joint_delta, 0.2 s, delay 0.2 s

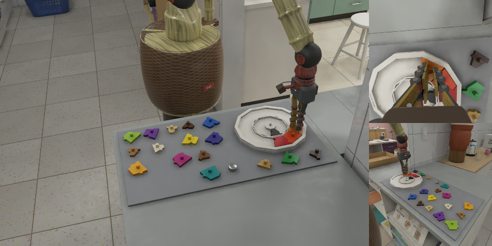R joints -4 37 23 83 0 36 -62, 667 45 53, 0 0 -100, 91 -41 0, 9. Torso joints 316. Base. Camera 1355 -892 922, -67 44 -60, 58 81 -6

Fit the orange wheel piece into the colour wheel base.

R502499500501500500498513 B500500500
